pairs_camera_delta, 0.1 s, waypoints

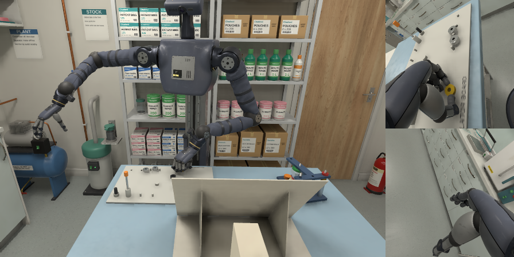R -680 19 1108, -1 93 36, -70 25 -67, 96, tips 15 -12 123, 21 106 124, 4 106 125, -13 107 122, -28 104 102. L -51 213 1129, -1 93 36, 87 -17 46, 10, tips 17 -28 107, 18 -62 107, 6 -44 74, -10 -40 66, -21 -39 59. Base. Camera 615, 1 -93 -37

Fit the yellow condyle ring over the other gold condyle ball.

R: position x=+0 y=+0 z=+0 rotation rx=-0.3 ry=+0.1 rz=-0.2 thumb thumb_x=+0 thumb_y=+0 thumb_z=+0 | L: rotation rx=+0.2 ry=-0.2 rz=+0.6 grip=-5 thumb thumb_x=+0 thumb_y=-2 thumb_z=-1 index index_x=+1 index_y=+4 index_z=-1 middle middle_x=+0 middle_y=+0 middle_z=-3 ring ring_x=+0 ring_y=+0 ring_z=-3 little little_x=+1 little_y=+0 little_z=-3 | base forward=+0 left=+0 turn_left=+0.0
